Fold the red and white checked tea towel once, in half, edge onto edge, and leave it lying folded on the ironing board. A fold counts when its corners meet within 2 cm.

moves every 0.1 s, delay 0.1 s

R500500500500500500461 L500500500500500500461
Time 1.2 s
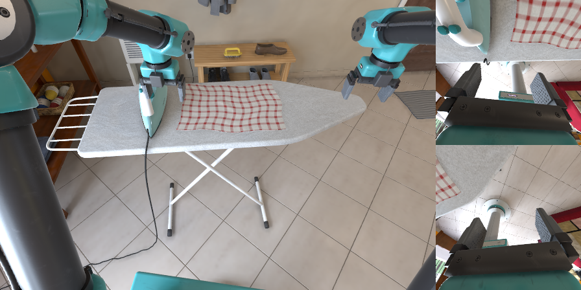C550 R608607387500600501599500487094 L460611393500600500599500488094

R496501504500504500500 L501501504500495500500
R489502510500510500500 L504502510500488500500
R482503517500515500500 L506504515500482500500
R478505521500518500500 L507505518500479500500
R473507524500520500500 L508507522500476500500
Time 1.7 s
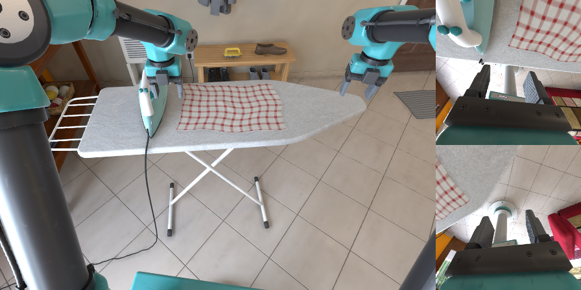C550 R601608394500600501594500466055 L462613399500600500599500512055

R471509526500521500500 L509508524500474500500
R469511529500523500500 L510510525500473500500
R468514530500524500500 L510512527500472500500
R467516531500524500500 L510514527500472500500
R466518532500524500500 L510515528500471500500
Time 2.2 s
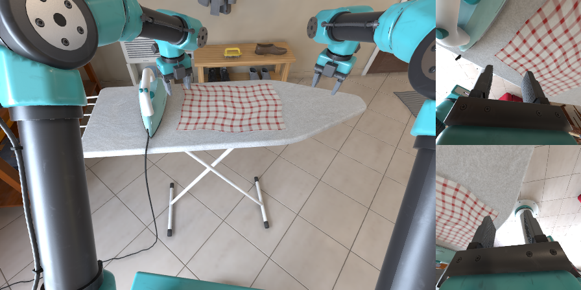C550 R584615410500600500571500429055 L468619414500600500580500560055

R466518531500524500500 L510516527501471500500
R468519530501524500500 L510517525501472500500
R469521528501524500500 L510518524500472500500
R472522526500523500500 L509518521500473500500
R475522524500522500500 L507519519500474500500
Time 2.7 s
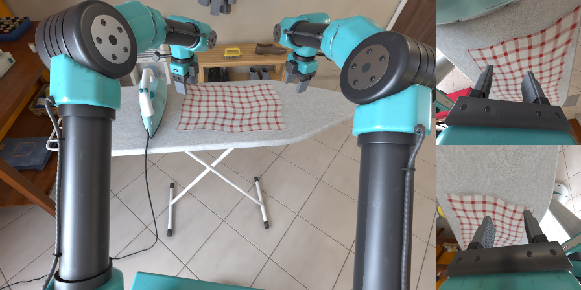C550 R566626426500600500532500405055 L473628427500600500537500593055

R479521520500520500500 L506517516500476500500
R482520517500518500500 L505516514500478500500
R485517513501516500500 L504513510501481500500
R490511509501511500500 L502509506501487500500
L501503503
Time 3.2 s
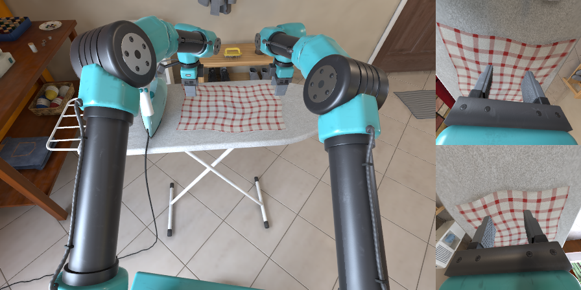C550 R557636434500600500501500400055 L475636434500600500500500600055

hold
hold
R501502499 L500502499
R504514497500501500500 L499514497500502500500
R508527496 L498526496500504500500
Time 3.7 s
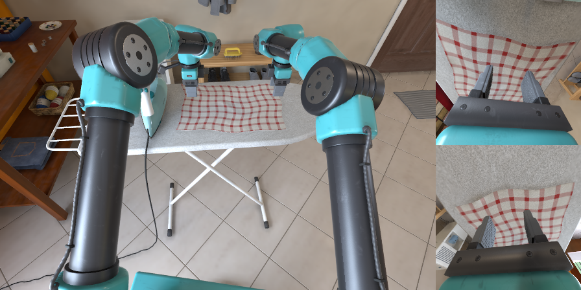C550 R558638434500600500500500400055 L475638434500600500500500600055

R508533496500501500500 L499532496499506500500
R506531496500502500500 L499530497500505500500
R503523498 L499524498500503500500
R501514499 L500514499
R500508500 L500508500
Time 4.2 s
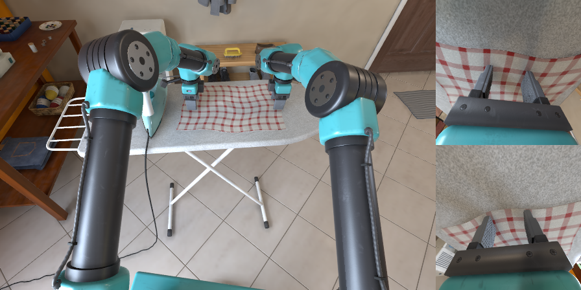C550 R560652433500600500498500400055 L475652432500600500507500600055

R500505500 L500505500
R500505500
L500506500
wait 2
R500504500 L500505500
L500504500
R500504500499499500490 L500503500500500500490
R500503500 L500503500500499500500
R500503500500499500490 L500503500499499500490
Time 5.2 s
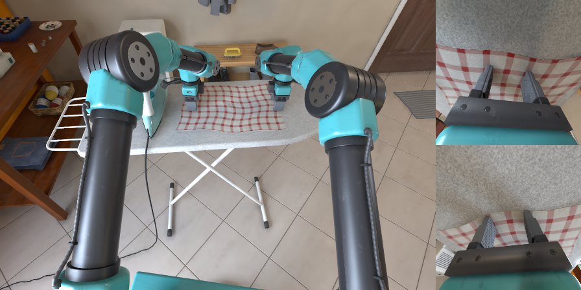C550 R560653433500600500499500400048 L475652432500600501507499600047

R500504499500499500490 L500502500499499500490
R500504499499499500490 L500502500500499500490
R500503500499498500490 L500503499500498500490
R500503500500498500490 L500503499499498500490
R500503499500499500490 L500503500499499500490
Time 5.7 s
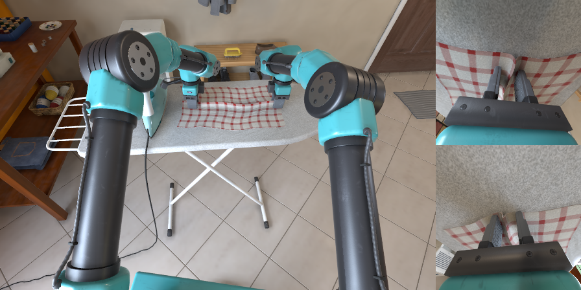C550 R560653433500600500501500400024 L475652432500600500505500600023

R500504499499499501490 L500503500500499500490
R500503500499499501491 L500502499500498500491
R500503500500499500493 L500503499500499499493
hold
R500504499499500500495 L499503500499500500500
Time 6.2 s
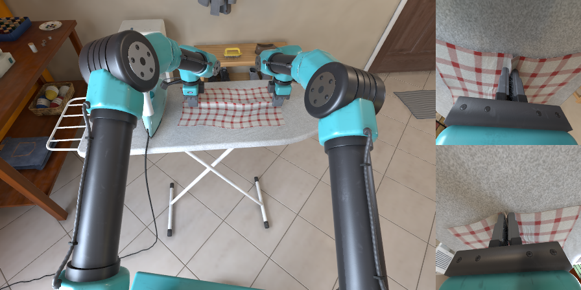C550 R560653433500600501503501400005 L475652432500600501503499600004

hold
hold
R500494498 L500493498
R500483496 L500482496
R500470492 L500470492500499500495
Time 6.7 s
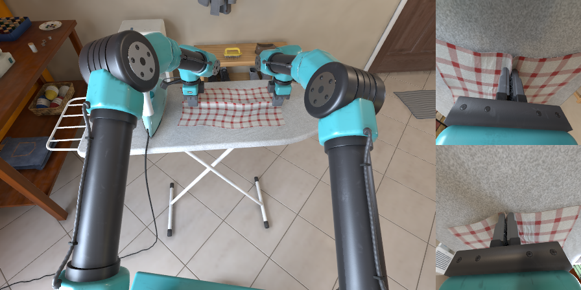C550 R560651432500600500503500400003 L475650432500600500503500600003

R499464487 L500464488
R499459481 L501459482
R500458476 L501457476
R501458471 L500458471
R500463469 L500463469
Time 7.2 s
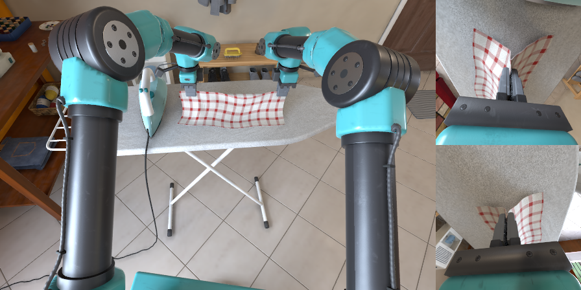C550 R560630423500600500503500400003 L475629422500600500502500600002

R500468468 L500468468
R501473469500500500500 L500472469
R501480475 L500480475
R500487481 L500487482
R500494490 L500494491
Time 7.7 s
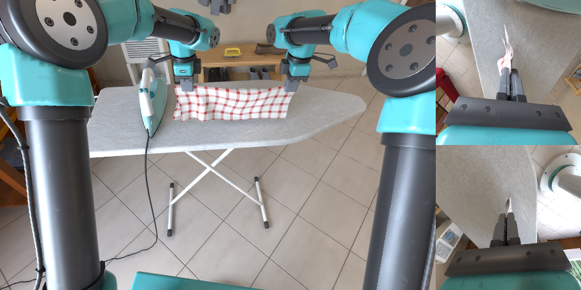C550 R560615407500600500503500400003 L475614407500600500502500600002

L500498497
hold
L500500500
R500500500
hold
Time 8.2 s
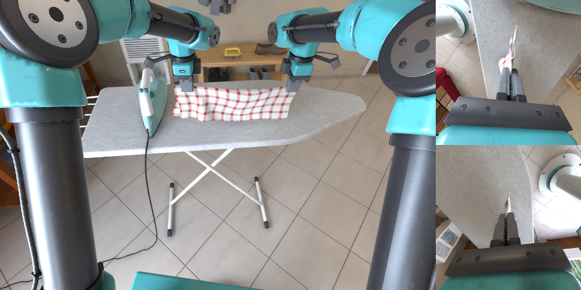C550 R560614405500600500503500400003 L475613405500600500502500600002

R500503502 L500503502
R500510506 L500510506
R500517512 L500517512
R500521517 L500521517
R500524521 L500525521
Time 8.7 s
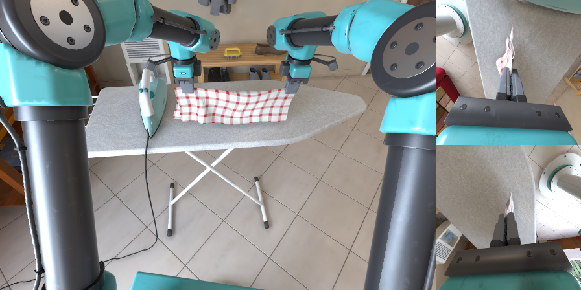C550 R560619409500600500503500400003 L475619409500600499502501600002

R499527525 L500527525
R500528528 L499528528
R500529531 L500528531
R500528532 L500528531
R499528531 L500528531
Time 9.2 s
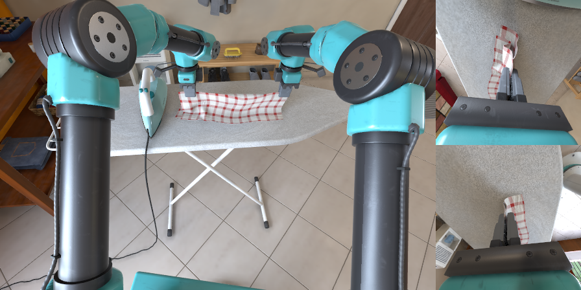C550 R560634424500600500503500400003 L475633424500600499502501600002

R500526528 L500526528
R500524527 L500524526
R500521524 L500521523
R500517520 L500518520
R500512514 L500512514
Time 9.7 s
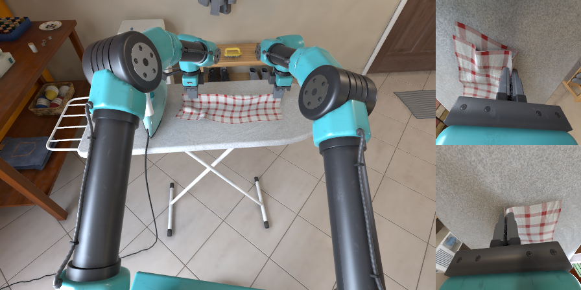C550 R560648439500600500503500400003 L475647438500600499502501600002

R500506507 L500506507
hold
R500500500
hold
hold
R500501504500500500522 L499502502500501500523
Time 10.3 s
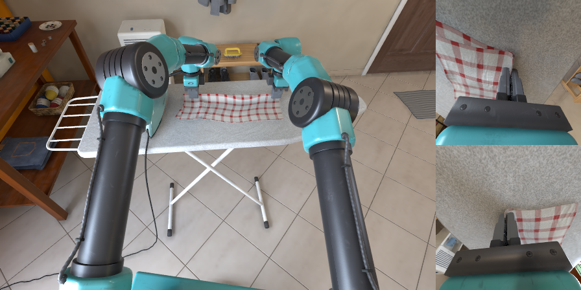C550 R560650441500600500503500400003 L475649441500600500502500600002

R500501507 L499502506
R500499508 L500500507
R500494507500500500514 L501494505
R499486505 L500484500
R500475503500500500520 L499475492
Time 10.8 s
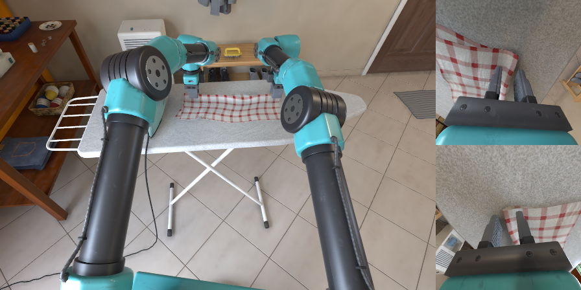C550 R560647445500600500503500400031 L475646443500600500503500600025

R500464498 L497477478
R500459493 L495489465
R500458488 L495501459
R500466486 L496514461
R500476487 L497523469
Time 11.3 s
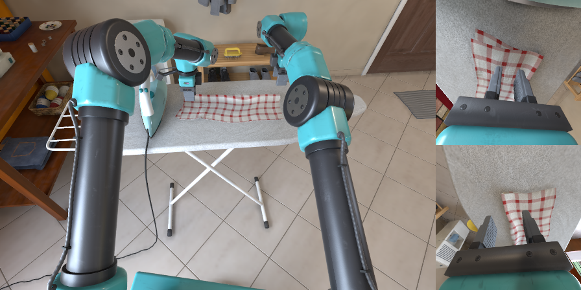C550 R560627440500600500503500400051 L473643426500600500503500600025

R500486490 L497526479
R500494495 L498521489
R500497498 L499512497
L498506501
R500500500 L496501502
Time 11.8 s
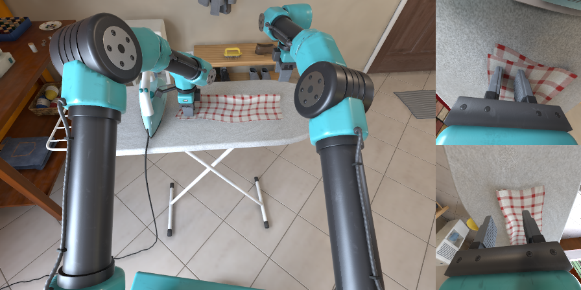C550 R560623438500600500503500400051 L472652420500600500503500600025

L494501504
L493500505
L495493503
L498484502
L500468504
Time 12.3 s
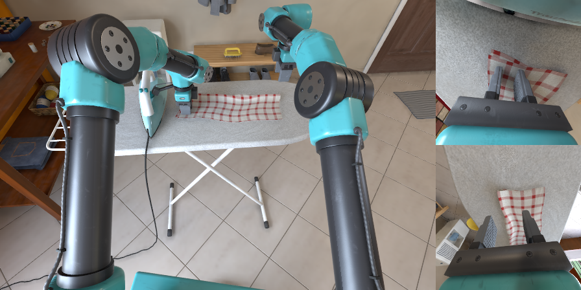C550 R560623438500600500503500400051 L469648422500600500503500600025

L500456507500500500525
L500452510
L500457514
L500466514
L500479512
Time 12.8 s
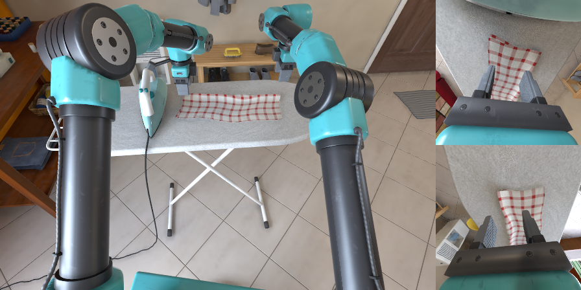C550 R560623438500600500503500400051 L469626428500600500503500600050

L500490507
hold
hold
hold
hold
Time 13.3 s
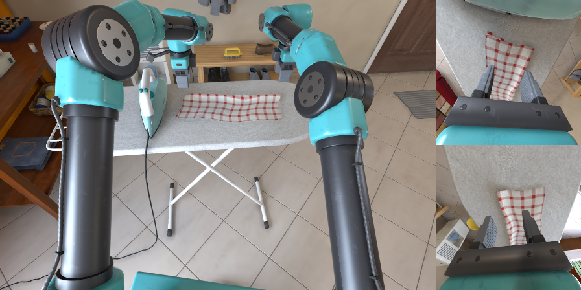C550 R560623438500600500503500400051 L469623429500600500503500600050

hold
hold
hold
hold
hold
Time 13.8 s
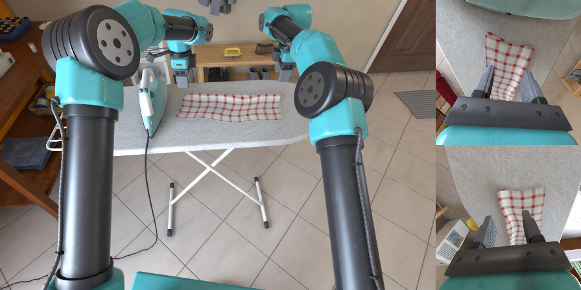C550 R560623438500600500503500400051 L469623429500600500503500600050

done
